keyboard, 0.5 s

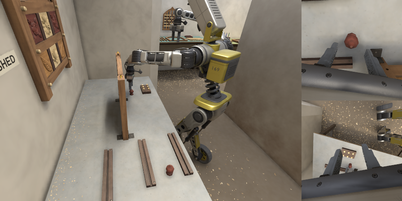R 219 254 1404, 0 100 1, 67 1 -74, 46. L -156 614 1219, 0 100 0, -5 0 -100, 62. Base. Camera 695, 1 53 85, 100 -3 0

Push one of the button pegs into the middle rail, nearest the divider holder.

L> d2 f47 w1
